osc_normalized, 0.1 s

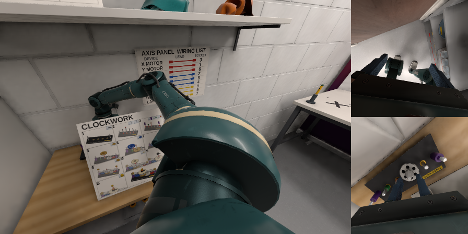R 536 -452 855, 0 0 -100, -95 -30 0, 35. L 292 112 665, 10 -6 -99, 13 -99 7, 110. Base. Head -72 34. Camera 56 -84 1312, 25 -78 -57, -95 -31 0

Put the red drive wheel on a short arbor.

[0.001, -0.002, 0.105, 0.000, 0.000, 0.000, 0.37, 0.000, 0.000, 0.000, 0.000, 0.000, 0.000, -1.00, 0.000, 0.000, 0.000, 0.000, 0.000]
